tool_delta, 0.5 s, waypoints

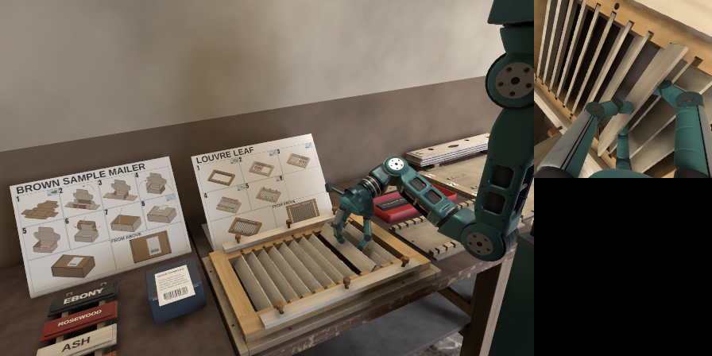R 160 517 758, -45 88 -18, 81 48 34, 52, tips 0 8 143, 41 24 153, -41 24 153. Base. Camera 1369, -3 38 92, 100 8 0

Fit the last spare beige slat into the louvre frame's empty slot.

R500496514500500500485t500512490i490495498m509495499
